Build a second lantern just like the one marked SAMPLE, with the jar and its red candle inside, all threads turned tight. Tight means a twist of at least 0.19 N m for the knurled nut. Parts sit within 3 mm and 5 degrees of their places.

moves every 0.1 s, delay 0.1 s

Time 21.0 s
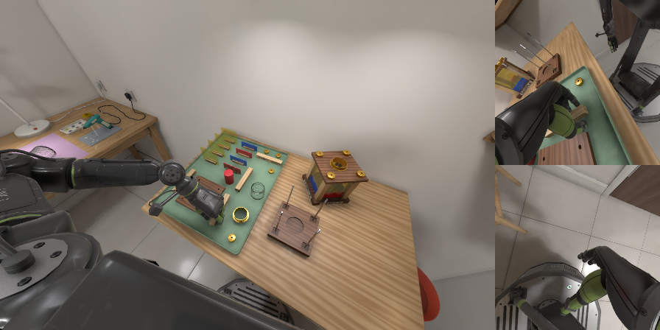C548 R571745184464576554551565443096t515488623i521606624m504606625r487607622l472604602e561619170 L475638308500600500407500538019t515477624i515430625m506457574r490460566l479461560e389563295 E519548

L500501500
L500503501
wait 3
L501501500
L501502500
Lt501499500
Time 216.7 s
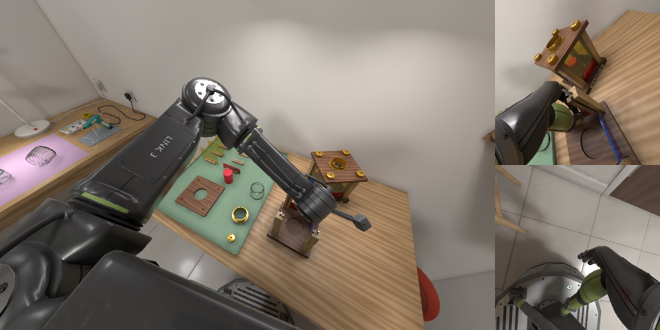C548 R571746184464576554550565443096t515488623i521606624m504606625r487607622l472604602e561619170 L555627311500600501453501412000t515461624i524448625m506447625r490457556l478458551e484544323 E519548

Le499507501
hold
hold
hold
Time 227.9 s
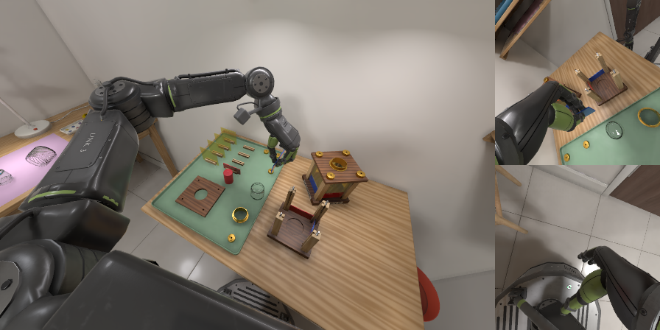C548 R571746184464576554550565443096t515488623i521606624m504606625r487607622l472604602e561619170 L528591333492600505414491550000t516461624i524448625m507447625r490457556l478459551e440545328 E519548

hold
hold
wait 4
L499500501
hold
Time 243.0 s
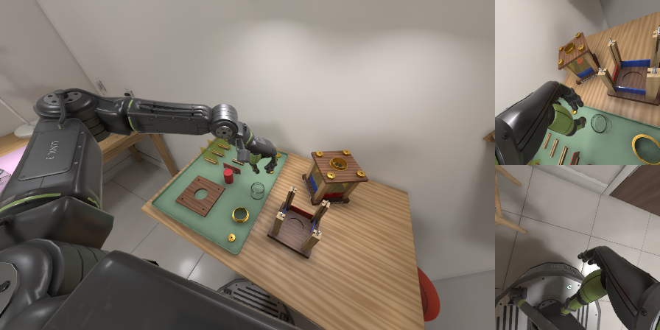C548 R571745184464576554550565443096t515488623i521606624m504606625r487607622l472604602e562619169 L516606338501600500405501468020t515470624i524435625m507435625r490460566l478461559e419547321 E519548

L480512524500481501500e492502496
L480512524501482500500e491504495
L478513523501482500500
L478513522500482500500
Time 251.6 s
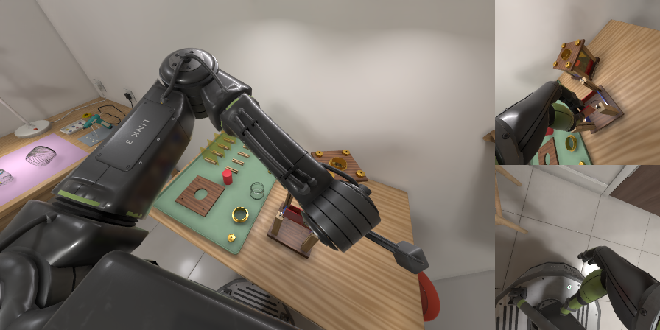C548 R571745184464576554550565443096t515488623i521606624m504606625r487607622l472604602e561619169 L542597290487599501446494416000t515461624i524447625m506448625r490457556l478458551e482531321 E519548

Lt500487495m499509495
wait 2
L500501502500501499500
L501503503
L501503503
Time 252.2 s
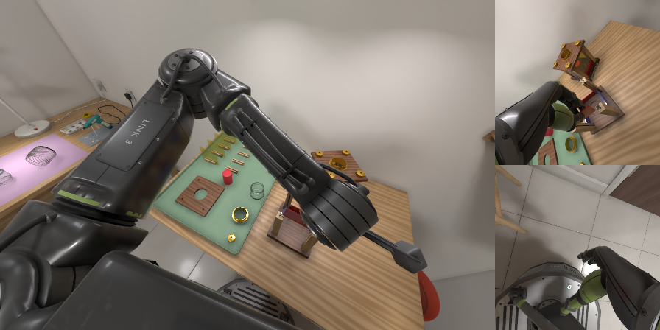C548 R571745184464576554550565443096t515488623i521606624m504606625r487607622l472604602e561619169 L542597290488599501445495416000t515461624i524447625m505448625r490457556l478458551e481531321 E519548

L501502503
L501501502
hold
L498500498
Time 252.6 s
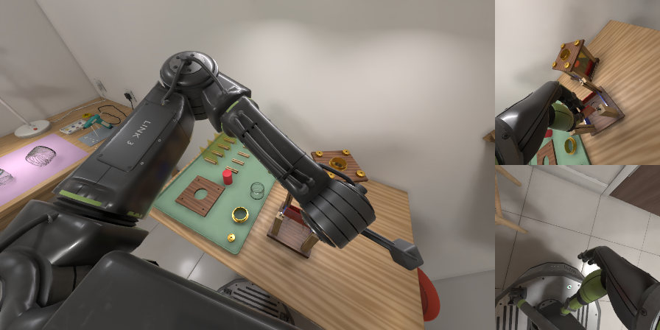C548 R571745184464576554550565443096t515488623i521606624m504606625r487607622l472604602e561619169 L543599291488599501445495416000t515461624i524447625m505448625r490457556l478458551e481532322 E519548

L496500496
hold
hold
L501500503
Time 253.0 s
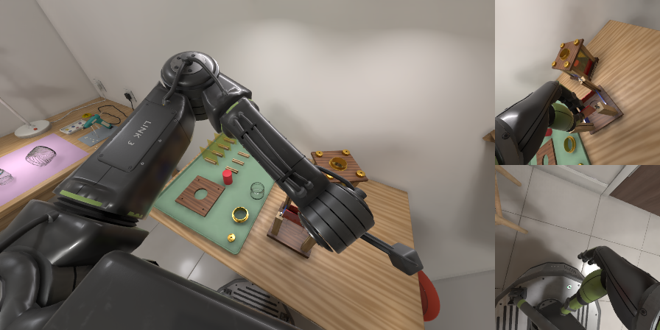C548 R571745184464576554550565443096t515488623i521606624m504606625r487607622l472604602e561619169 L542599290488599501445495416000t515461624i524447625m505448625r490457556l478458551e482532322 E519548

L502500505
L501500504
L499500502
L497500498
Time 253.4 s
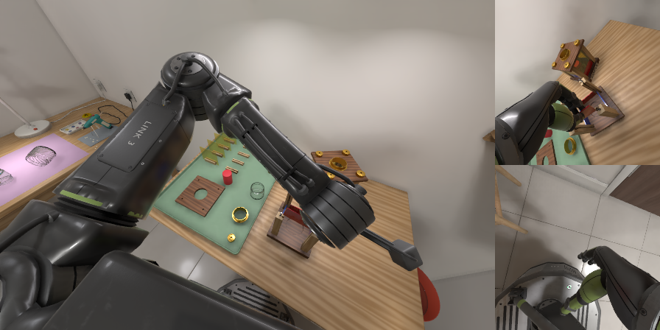C548 R571745184464576554550565443096t515488623i521606624m504606625r487607622l472604602e561619169 L543599291488599501445495416000t515461624i524447625m505449625r490457556l478458551e481532322 E519548

L496500496
L497500497
L499500499
L501500503
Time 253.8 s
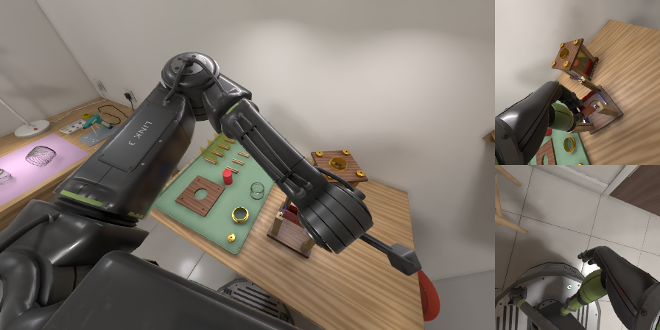C548 R571745184464576554550565443096t515488623i521606624m504606625r487607622l472604602e561619169 L542599290488599501445495416000t515461624i524447625m505449625r490457556l478458551e482532322 E519548

L502500506
L501500505
hold
L498500498
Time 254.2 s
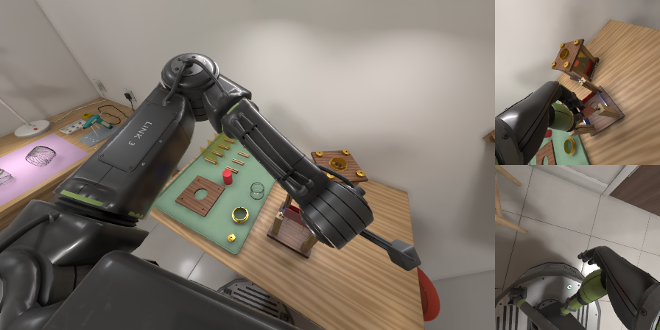C548 R571745184464576554550565443096t515488623i521606624m504606625r487607622l472604602e561619169 L543599291488599501445495416000t514461624i524447625m505448625r490457556l478458551e481533322 E519548

L496500495
hold
L498500499
L501500503
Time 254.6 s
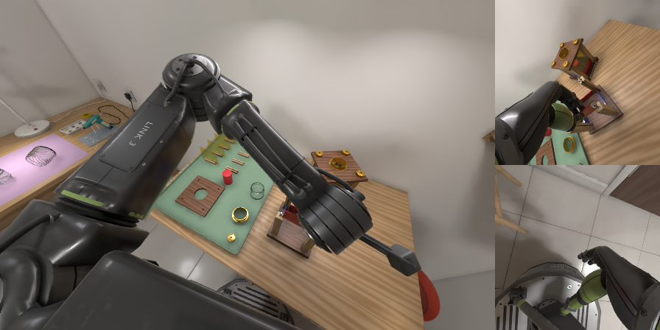C548 R571745184464576554550565443096t515488623i521606624m504606625r487607622l472604602e561619169 L542600290488599501445495416000t515461624i524447625m505449625r490457556l478458551e482533322 E519548

L502501506
L501500505
L499500502
L498500498
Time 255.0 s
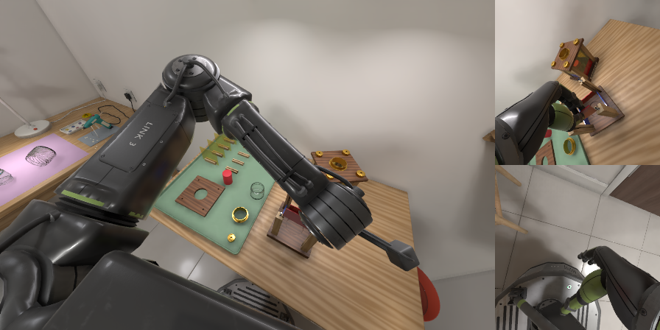C548 R571745184464576554550565443096t515488623i521606624m504606625r487607622l472604602e561619169 L543600291488599501445495416000t514461624i524447625m505449625r490457556l478458551e482533322 E519548

L496500495
L498500497
L501500500501500500500
L502500501501498500500
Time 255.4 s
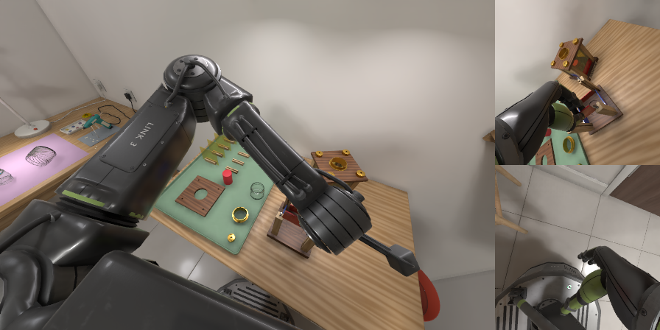C548 R571745184464576554550565443096t515488623i521606624m504606625r487607622l472604602e561619169 L543600290488599501445495416000t515461624i524447625m505449625r490457556l478458551e482533322 E519548

L501500500501497499500
hold
hold
L500500501500504499500
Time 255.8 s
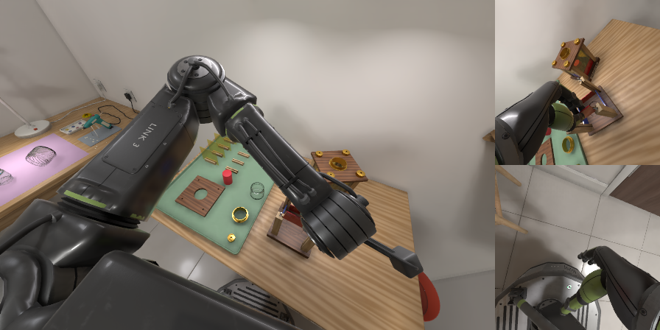C548 R571745184464576554550565443096t515488623i521606624m504606625r487607622l472604602e561619169 L543600290489599502448496415000t514461624i524447625m505449625r490457556l478458551e484533321 E519548

L500500502499507499500t500487496i498507497m501508496
L500500502499505499500
L499499501
L498499500500496499500
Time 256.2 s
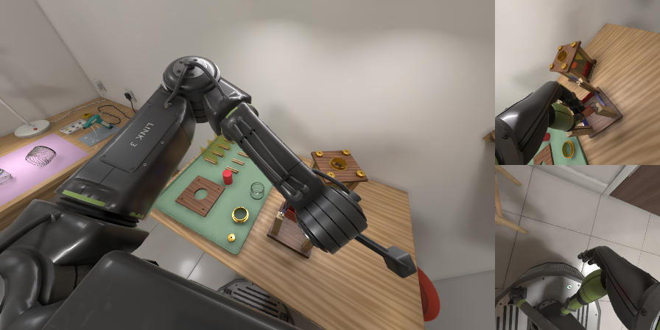C548 R571745184464576554550565443096t515488623i521606624m504606625r487607622l472604602e562619169 L544601290490599502442496419000t514461624i523448625m507449625r490457556l478458551e482534322 E519548

L498499499500492499500
L499500499499494500500
L499500500499498500500
L500500501500504499500e496497501
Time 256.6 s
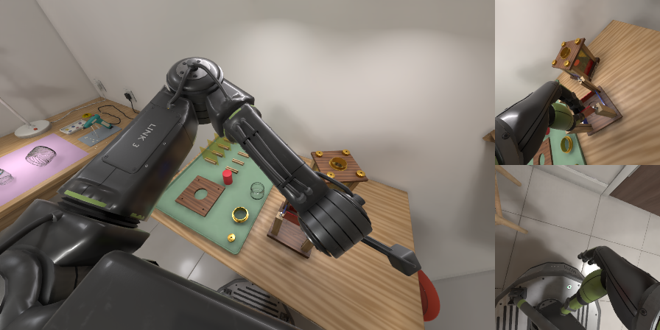C548 R571745184464576554550565443096t515488623i521606624m504606625r487607622l472604602e561619169 L543601289491600501448496414000t514461624i523448625m507449625r490457556l478458551e483534322 E519548

Re497500501 L500500502500509499500
L500500502499507499500
L499499501499502499500
L498499500500495499500
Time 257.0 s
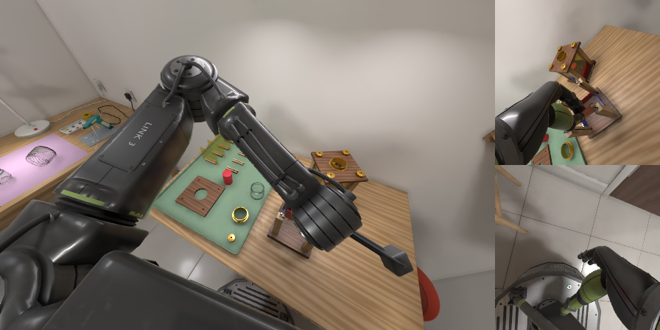C548 R571746184464576554550565443096t515488623i521606624m504606625r487607622l472604602e561619170 L544601290492600501441496419000t514461624i523448625m507449625r490457556l478458551e481534322 E519548

L497500499500491499500
L498500499499493499500
hold
L500500502500505500500
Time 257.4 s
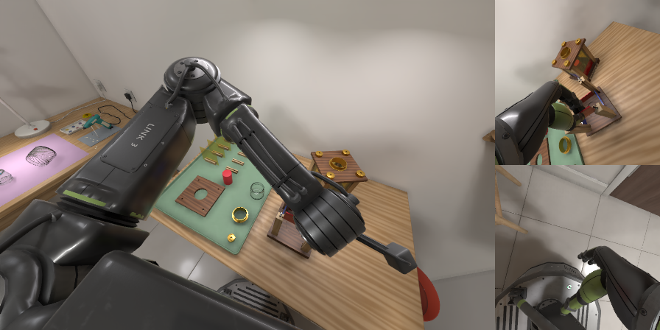C548 R571746184464576554550565443096t515488623i521606624m504606625r487607622l472604602e561619170 L543601289493600500449496414000t514461624i523448625m507449625r490457556l478458551e482534322 E519548

L500500503500510500500
L500500502500508499500
L499499501499502499500t501486495i499506498m498509495
L498499500499494499500
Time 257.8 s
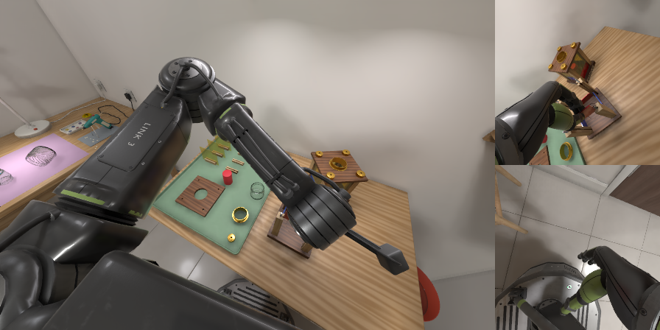C548 R571746184464576554550565443096t515488623i521606624m504606625r487607622l472604602e561619170 L543601290494600501440497420000t515461624i524447625m507449625r490457556l478458551e479534323 E519548

L498500499500489499500
L498500499500492499500
hold
L498500501501503498500
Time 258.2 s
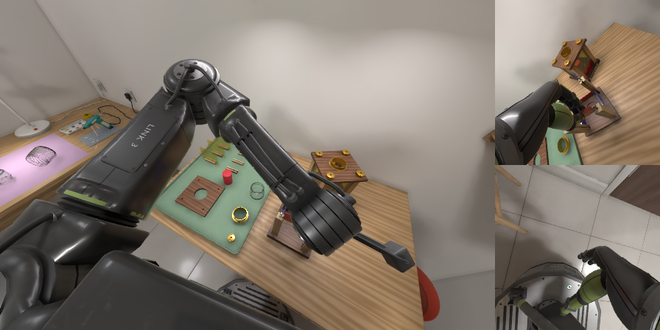C548 R571746184464576554550565443096t515488623i521606624m504606625r487607622l472604602e561619170 L543601290495600499449497414000t515461624i524448625m506449625r490457556l478458551e481535323 E519548

L497500501502505497500
L497500501503504496500
L497500500503502496500
hold
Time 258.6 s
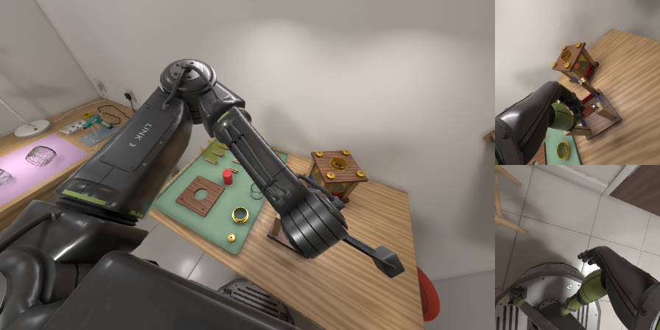C548 R571746184464576554550565443096t515488623i521606624m504606625r487607622l472604602e561619170 L542601290500600503445502417000t515461624i524448625m506449625r490457556l478458551e479535323 E519548

hold
hold
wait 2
L498500501
hold
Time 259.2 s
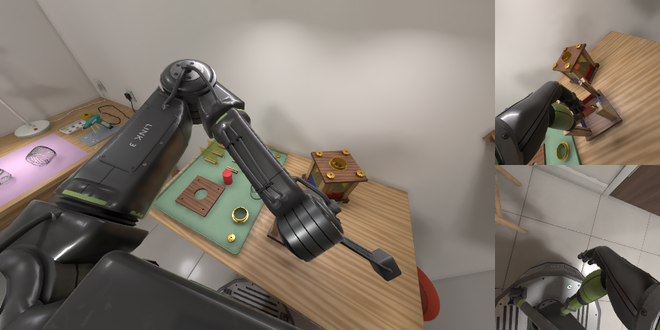C548 R571746184464576554550565443096t515488623i521606624m504606625r487607622l472604602e561619170 L542602290501600504445503417000t515461624i524448625m506449625r490457556l478458551e479535323 E519548

hold
L499499501
hold
L499500501
L499502501
L499506501
L499515500
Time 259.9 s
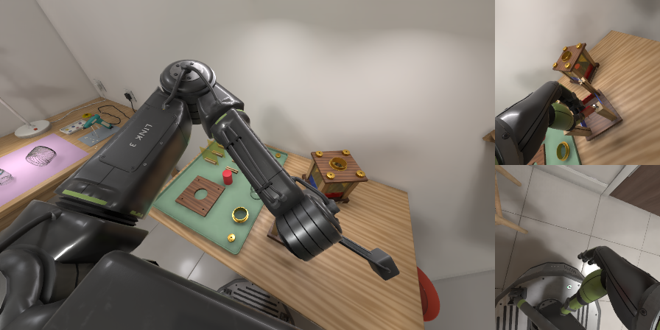C548 R571746184464576554550565443096t515488623i521606624m504606625r487607622l472604602e561619170 L542602290501600504445503417000t515461624i524448625m506449625r490457556l478458551e479536324 E519548

L499523500e507512500
L499528501e507514500
L499530501e507518500
L499531500e507520500
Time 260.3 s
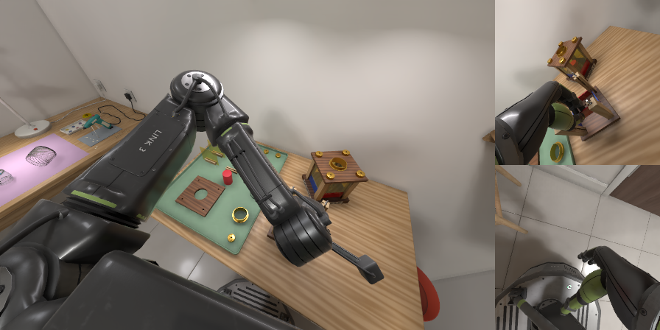C548 R571746184464576554550565443096t515488623i521606624m504606625r487607622l472604602e561619170 L542612290500600504445503417000t515461624i524448625m506449625r490457556l478458551e481541324 E519548

L499530500
L499525501
L499521501
L499514500
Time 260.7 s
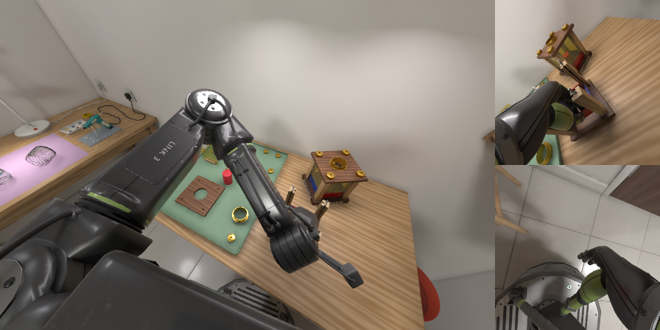C548 R571745184464576554550565443096t515488623i521606624m504606625r487607622l472604602e561619169 L542624290500600504445503417000t515461624i524447625m506449625r490457556l478458551e484549324 E519548

L499508500
hold
hold
hold
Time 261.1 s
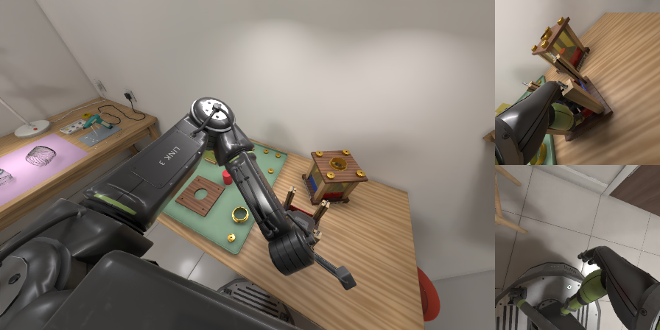C548 R571745184464576554550565443096t515488623i521606624m504606625r487607622l472604602e561619169 L542629290501600504445503417000t515461624i524448625m506449625r490457556l478458551e485552323 E519548

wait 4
Lt501493498i499503499m500504498
Lt501500500i500501500m500501500
Lt500502500i500498500m500498500
Lt500504500i500496500m500496500
Lt500506499i501490500m500491499r500501502l500501501
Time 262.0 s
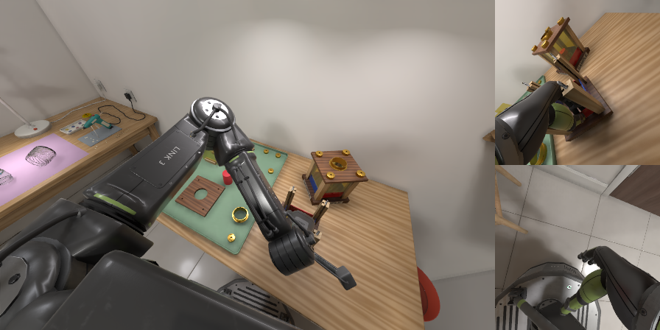C548 R571745184464576554550565443096t515488623i521606624m504606625r487607622l472604602e561619169 L542629290501600504445503417001t515463625i524447626m506448626r490457556l478458551e485552323 E519548

Lt500506500i500492500r500502505l500500503
Lt500502500i500496500r500501504l500501504
Lr500502506
Lr500501505l501502505
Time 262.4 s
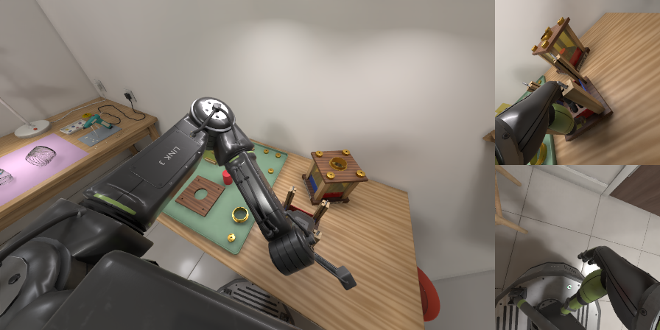C548 R571745184464576554550565443096t515488623i521606624m504606625r487607622l472604602e561619169 L542629290501600504445503417015t515469624i524438626m506439625r490458560l478459554e485552323 E519548

Ll501502503
Lr500500502l501501503
Lr500500502
Ll500500501
L500494500l500500501
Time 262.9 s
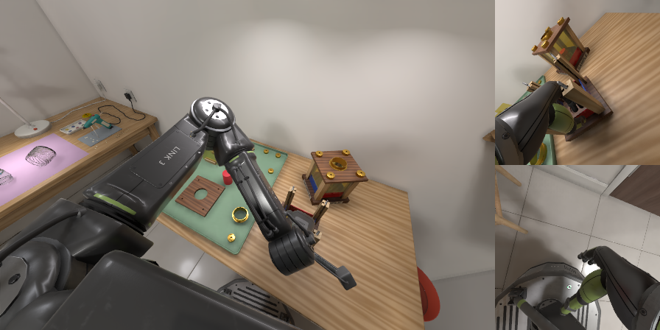C548 R571745184464576554550565443096t515488623i521606624m504606625r487607622l472604602e561619169 L542629290501600504445503417014t515468624i524439626m506439625r490459565l479461559e485552323 E519548

L500484500e500488500
L499472501e497479500
L499460502e493472500
L499453501e491470499
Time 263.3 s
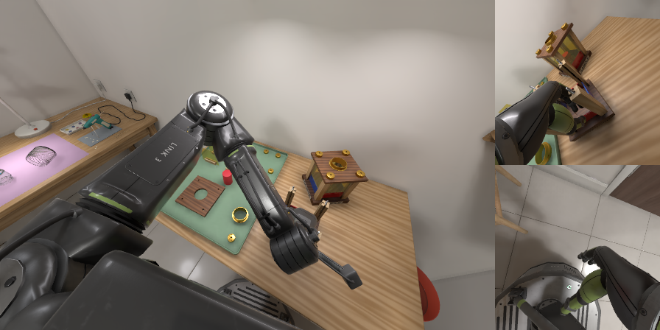C548 R571746184464576554550565443096t515488623i521606624m504606625r487607622l472604602e561619170 L542622290501600504445504417014t515468624i524439626m506439625r490459566l479461560e484548324 E519548

L499452501e489470499
L497455507500499500500t500512500i499488500m501488501
L493461518500497500500t500524500i499476500m501476501
L487472531499496500500t500525500i500475500m500475500
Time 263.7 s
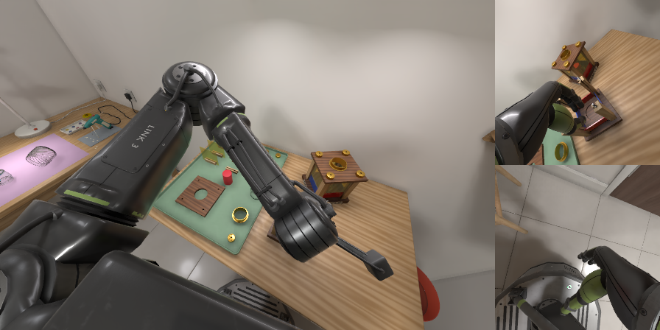C548 R571746184464576554550565443096t515488623i521606624m504606625r487607622l472604602e561619170 L542602291501600504445504416018t515470624i524437626m506436625r490459566l479461560e478535324 E519548

L483481542499495500500
L480493546499494500500
L477506545499494501500e457506505
L476517541499494501500e463510503
